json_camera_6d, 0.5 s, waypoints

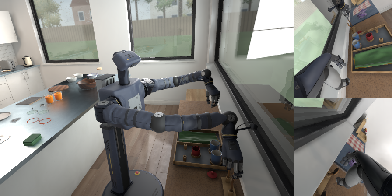R 377 314 771, 6 93 37, -16 38 -91, 45, tips 15 17 125, 24 77 126, 6 77 125, -10 40 66, -22 40 60. L 457 43 1271, 6 92 38, -25 -35 90, 40, tips 15 -20 125, 24 -74 126, 6 -75 126, -10 -41 66, -21 -39 59. Base. Camera 768, -7 -93 -37
{"right": {"position": [0.377, 0.314, 0.771], "rotation": [0.986, -0.001, -0.169, -0.156, 0.377, -0.913], "gripper": 0.045, "thumb": [0.015, 0.017, 0.125], "index": [0.024, 0.077, 0.126], "middle": [0.006, 0.077, 0.125], "ring": [-0.010, 0.040, 0.066], "little": [-0.022, 0.040, 0.060]}, "left": {"position": [0.457, 0.043, 1.271], "rotation": [-0.965, 0.154, -0.212, -0.254, -0.349, 0.902], "gripper": 0.040, "thumb": [0.015, -0.020, 0.125], "index": [0.024, -0.074, 0.126], "middle": [0.006, -0.075, 0.126], "ring": [-0.010, -0.041, 0.066], "little": [-0.021, -0.039, 0.059]}, "base": [0.000, 0.000, 0.000]}

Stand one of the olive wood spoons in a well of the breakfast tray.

{"right": {"position": [0.381, 0.379, 0.796], "rotation": [0.985, -0.008, -0.171, -0.156, 0.376, -0.913], "gripper": 0.045, "thumb": [0.015, 0.017, 0.124], "index": [0.024, 0.077, 0.126], "middle": [0.006, 0.077, 0.125], "ring": [-0.010, 0.040, 0.067], "little": [-0.021, 0.040, 0.060]}, "left": {"position": [0.457, 0.043, 1.270], "rotation": [-0.965, 0.154, -0.212, -0.254, -0.350, 0.902], "gripper": 0.040, "thumb": [0.015, -0.019, 0.125], "index": [0.024, -0.074, 0.126], "middle": [0.006, -0.075, 0.126], "ring": [-0.010, -0.041, 0.065], "little": [-0.021, -0.039, 0.059]}, "base": [0.000, 0.000, 0.000]}
